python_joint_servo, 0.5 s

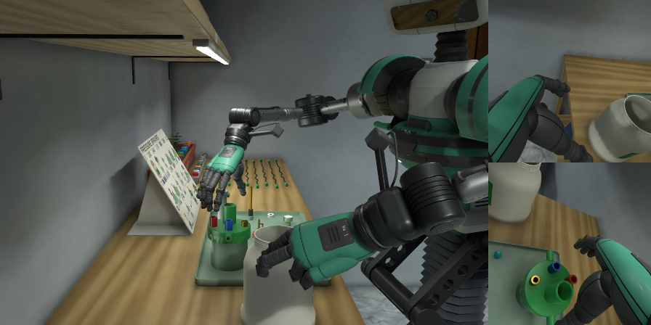R joints 64 64 -64 112 81 -56 -8, 475 -167 165, 0 -1 -100, 61 79 -1, 96, tips 15 -25 116, 21 118 117, 3 119 117, -12 119 114, -28 116 94. L joints 25 102 -41 117 142 -24 0, 431 281 207, -4 -72 -69, -100 -1 7, 96, tips 15 12 123, 23 -106 124, 6 -106 125, -10 -40 66, -21 -39 60. Torso joints 283. Base. Camera 622 859 474, -17 -96 -20, -98 17 1
right.servo_j([1.110, 1.110, -1.125, 1.961, 1.418, -0.980, -0.142])
right.gripper.move(0.096)
right.move_thumb(0.015, -0.025, 0.116)
right.move_index(0.021, 0.118, 0.117)
right.move_middle(0.003, 0.119, 0.117)
right.move_ring(-0.012, 0.119, 0.114)
right.move_little(-0.028, 0.116, 0.094)
left.servo_j([0.430, 1.773, -0.713, 2.047, 2.479, -0.426, -0.005])
left.gripper.move(0.096)
left.move_thumb(0.015, 0.012, 0.123)
left.move_index(0.023, -0.106, 0.124)
left.move_middle(0.006, -0.106, 0.125)
left.move_ring(-0.010, -0.040, 0.066)
left.move_little(-0.021, -0.039, 0.060)
torso.move(0.283)
base.move(0.000, 0.000, 0.000)

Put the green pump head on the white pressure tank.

right.servo_j([1.081, 1.097, -1.193, 1.932, 1.366, -0.895, -0.142])
right.move_middle(0.004, 0.119, 0.117)
left.servo_j([0.431, 1.774, -0.713, 2.048, 2.479, -0.426, -0.004])
left.gripper.move(0.076)
left.move_thumb(0.015, -0.001, 0.124)
left.move_index(0.024, -0.090, 0.125)
left.move_middle(0.006, -0.093, 0.125)
